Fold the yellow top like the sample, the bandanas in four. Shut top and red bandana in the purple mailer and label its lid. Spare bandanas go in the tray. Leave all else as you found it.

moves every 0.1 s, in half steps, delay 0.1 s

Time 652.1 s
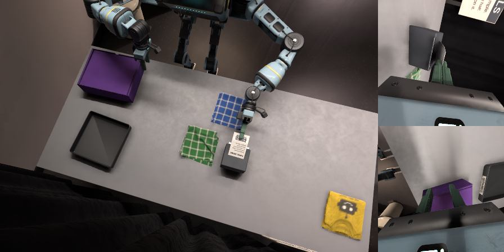C573 R436790417495598480474480406041e381753476 L552809327473520406494402481000e615783437

L502492508
L504490507
L502492506
L502492506
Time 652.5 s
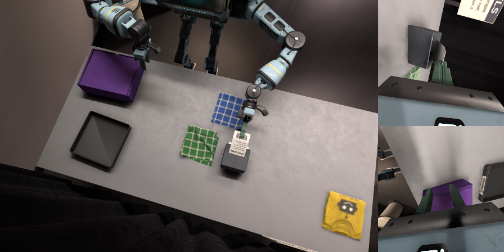C573 R436790417495598480474480406041e381753476 L553808329473520406494402481000e616782438

L502492508
L502490508
L502490508
L502492508
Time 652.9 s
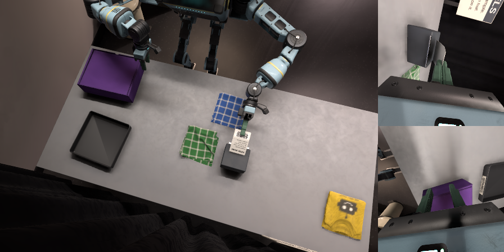C573 R436790417495598480474480406041e381753476 L553806331473520406494402481000e618781439

hold
L501498502
hold
hold
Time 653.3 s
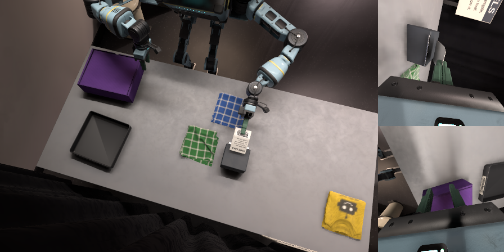C573 R436790417495598480474480406041e381753476 L553805332473520406494402481000e618781440

R500500500501504498500 L501494504
R500500500501510498500 L502486508
R500498500503516497500 L501478512
R500498500503520495497 L499474519
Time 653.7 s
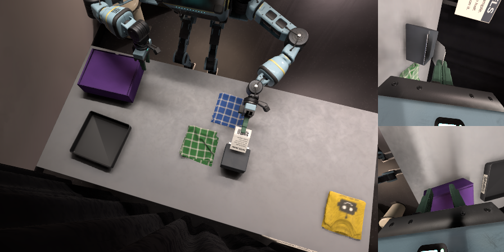C573 R436790417495598481470481407041e381753476 L554803333473520406494402481000e619780440

R500498500504526493500 L494470524e511480511
R500498500506530490500 L490468530
R499498498506530490500 L484474533
R501500496506530490500 L477482537500498500500
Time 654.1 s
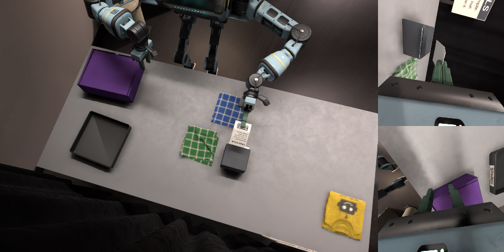C573 R436790417498599485450486414038e382753476 L552796339473520406495402481000e622777443

R501502489506532492500 L464484541
R499504482506532492497 L449486547
R499504473504530491497 L433486552
R499504467504530491500 L424488554
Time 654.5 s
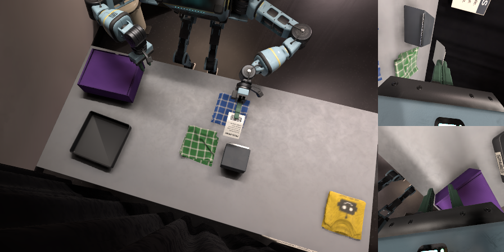C573 R436790414502599490431494428035e383753474 L543793348474520405495402481000e622776443

R499504465506530490500 L416492557502498499500e463488463
R500506463506530492500 L410494558e452486455
R498504463504530493500 L410494558e441492452
R501504465504530491500 L414498557e437498453
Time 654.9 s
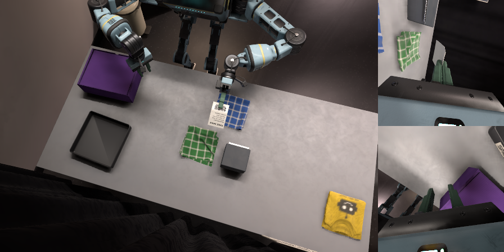C573 R436791406506600493416501445035e387754471 L525791361475520405495402480000e614774435

R499502467504530491500 L418496554e431494455
R500504471504530493497 L421500551e428492458
R499502473504528493497 L425500550
R499502473504528493500 L425502550502498499500
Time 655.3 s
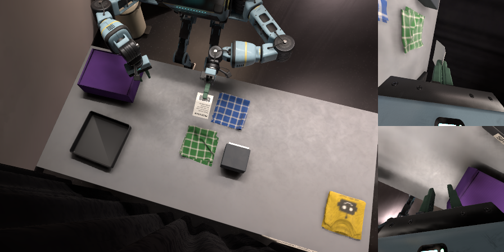C573 R436792399511599494407509466032e391755467 L507790372475520405495402481000e599773425

R499504473504528493500 L424502548
R499502475504526491500 L424500548e409496471
R499502475504526491500 L424502548e406498476
R499502475504528493500 L424502548e408500482
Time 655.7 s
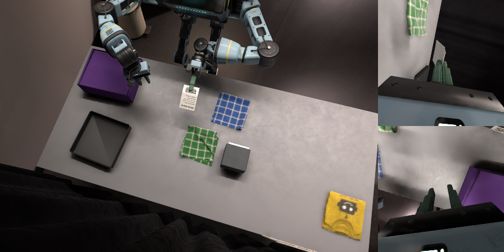C573 R435792394517598495402516485032e394756465 L491791383476521405495402480000e581773418

R501502475504528493500 L426502546e406502489
R500502477504526493500 L427504545e405502495
R498504480505522495500 L435508541
R499498482503518495500 L445502532500498500500
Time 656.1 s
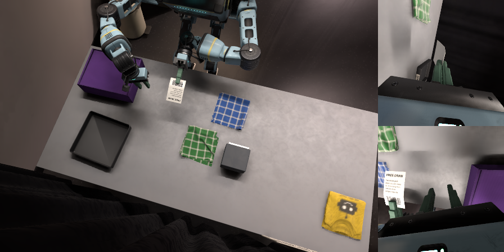C573 R435793389521598495403522506032e397757462 L475791392476521405495402480000e561774415

R501502487501514496500 L461504523
R502500491501510498500 L471502516
L486502508
hold
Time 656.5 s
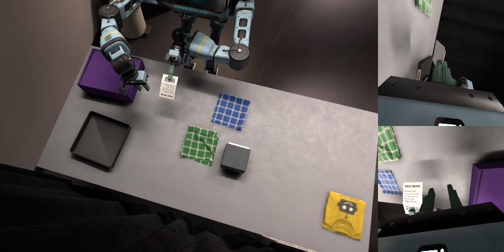C573 R435793386523597494404524515032e400757461 L467792397477521405495402480000e549775416

hold
hold
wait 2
B500498500
B499495500
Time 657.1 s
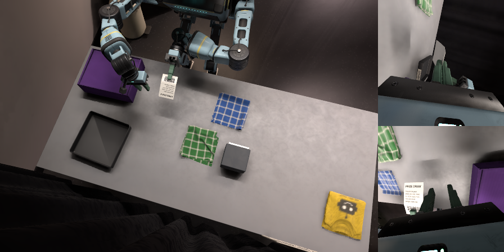C573 R435793386523597494404524515032e400757461 L467792397477521405495402480000e548775416

B499491500
B499487500
B498483500
B497480500
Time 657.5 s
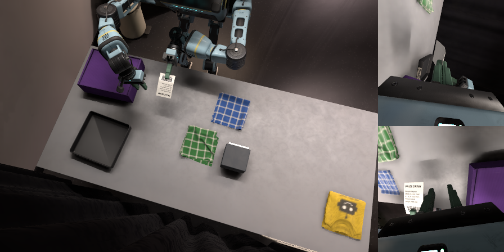C573 R431793388523597494404524515032e397757462 L463792399477521405495402480000e545775417

B497477500
B497474500
B497471500
L498500501 B497468499
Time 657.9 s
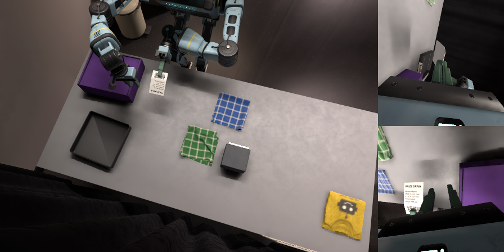C573 R422793392523597494404524515032e388757466 L453792403477521405495402480000e536775421

B496466499
B496465500
B496464500
B496463500
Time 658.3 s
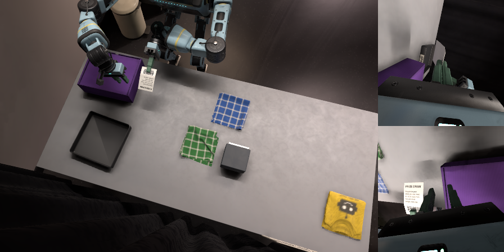C573 R408793397523597494404524515032e374757471 L439792408476521405495402480000e522775427

B496462500
B495461500
B495461499
B496461499
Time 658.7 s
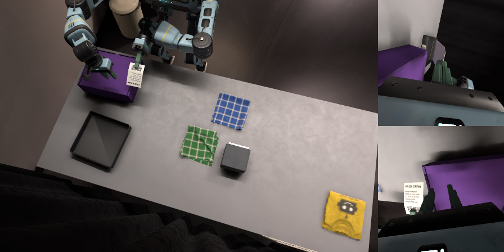C573 R392793404523597494404524515032e359757478 L423792415476521405495402480000e507775433

B496462500
B496464500
R500500500 B496465500
B496467500
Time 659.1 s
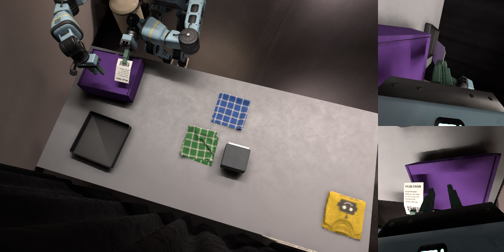C573 R376793410523597494404524516032e343757484 L408792421476521405495402480000e491775439

B496469500
B497471500
B497474500
B497477500
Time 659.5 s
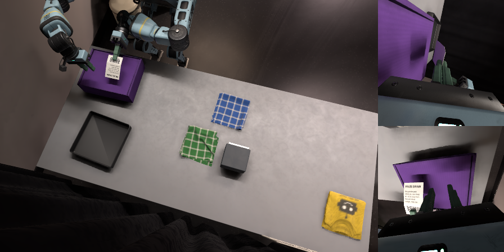C573 R364793415523597494404524515032e330757489 L395792426476521405495402480000e478775444

B498481499
B498484499
B499488500
B499491500
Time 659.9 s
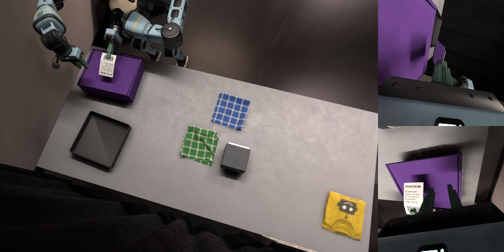C573 R356793418523597494404524516032e322757493 L388792429476521405495402480000e470775447

B500495500
hold
hold
hold
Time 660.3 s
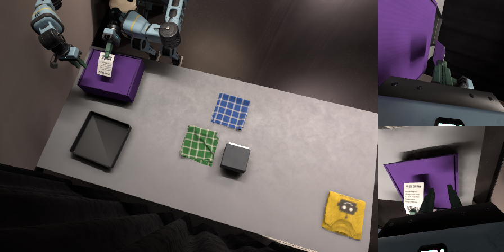C573 R355793419523597494404524516032e320757493 L386792429476521405495402480000e468775448

hold
hold
R504502499 L499506498
R508502500501500502500 L499512498
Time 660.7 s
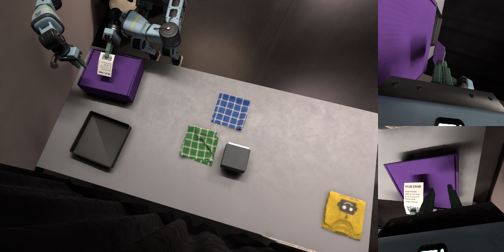C573 R355793419523597494404524516032e320757493 L386792429476521405495402480000e468775448

R514504498501502504500 L499518498
R518504497501502504500 L498524499
R522506498502502506500 L497528497
R526508497502502508500 L499528496
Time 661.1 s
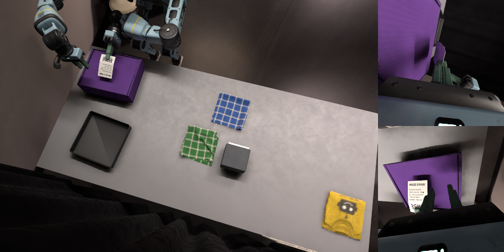C573 R358794418521598495404521517032e322757492 L386797429476521405495402480000e468777448

R530510496502502508500 L499524498
R532510495502504508500 L500522500
R532512495503504510500 L501520502
R529512494503504510500 L501518502
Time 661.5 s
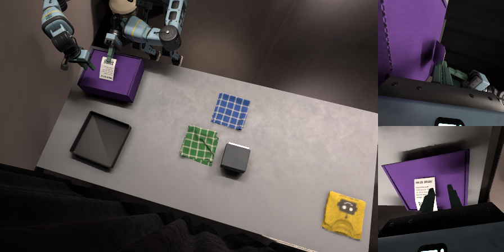C573 R365796417514599496403515520032e328757490 L386802429476521405495402480000e467780448

R529514494502504508500 L501516504
R530516496502504508500 L502514506
R530518496502502508500 L502512508
R530518496502502508500 L502512506
